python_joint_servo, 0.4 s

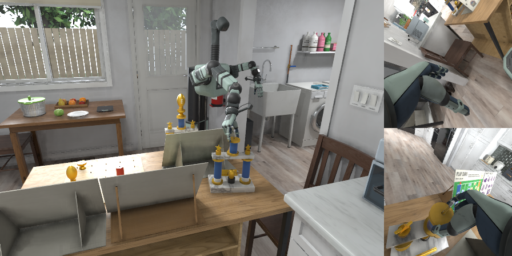R joints 118 30 4 57 40 -13 41, 611 -574 1054, 36 -1 -93, 0 -100 1, 38, tips 12 5 105, 12 75 105, 5 37 53, -8 36 47. L joints 98 132 100 136 72 -27 -117, 218 401 1048, 0 1 -100, -77 64 0, 81, tips 13 10 103, 18 -89 104, 3 -90 105, -11 -90 102. Torso joints 812. Base. Camera 1194 -1532 1507, -62 70 -34, 75 67 1
right.servo_j([2.066, 0.523, 0.063, 0.987, 0.697, -0.233, 0.707])
right.gripper.move(0.038)
right.move_thumb(0.012, 0.005, 0.105)
right.move_index(0.012, 0.075, 0.105)
right.move_middle(0.005, 0.037, 0.053)
right.move_ring(-0.008, 0.036, 0.047)
left.servo_j([1.713, 2.308, 1.745, 2.371, 1.261, -0.477, -2.049])
left.gripper.move(0.081)
left.move_thumb(0.013, 0.010, 0.103)
left.move_index(0.018, -0.089, 0.104)
left.move_middle(0.003, -0.090, 0.105)
left.move_ring(-0.011, -0.090, 0.102)
torso.move(0.812)
base.move(0.000, 0.000, 0.000)

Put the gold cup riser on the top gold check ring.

right.servo_j([2.080, 0.525, 0.061, 1.001, 0.701, -0.229, 0.705])
right.gripper.move(0.048)
right.move_thumb(0.012, -0.002, 0.105)
right.move_index(0.013, 0.080, 0.105)
right.move_middle(0.005, 0.037, 0.061)
right.move_ring(-0.008, 0.034, 0.054)
